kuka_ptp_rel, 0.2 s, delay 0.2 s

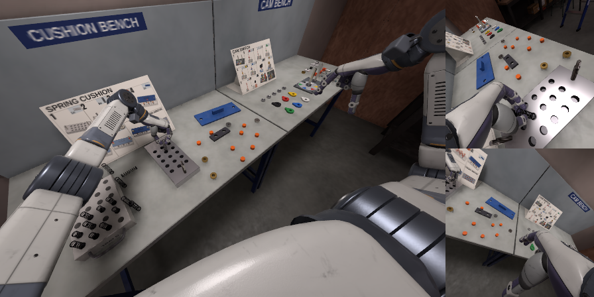R joints -13 69 64 116 83 -106 7, 352 -516 337, 0 0 -100, 100 0 0, 96, tips 15 -12 123, 23 106 124, 6 106 125, -10 41 66, -21 39 60. L joints 73 0 -53 29 78 -85 -58, 663 21 88, -18 13 -97, -11 98 15, 8, tips 15 -34 124, 24 -56 125, 6 -58 125, -10 -43 56, -22 -42 51. Torso joints 720. Base. Camera 121 -32 587, 59 -27 -76, -41 -91 0

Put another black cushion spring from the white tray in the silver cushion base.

R: PTP_REL {A1 -0.01, A2 -0.07, A3 0.03, A4 -0.09, A5 -0.03, A6 -0.01, A7 -0.13}
L: PTP_REL {A1 -2.55, A2 2.87, A3 0.32, A4 6.84, A5 -0.34, A6 1.37, A7 1.95}
L: GRIP(0.0)
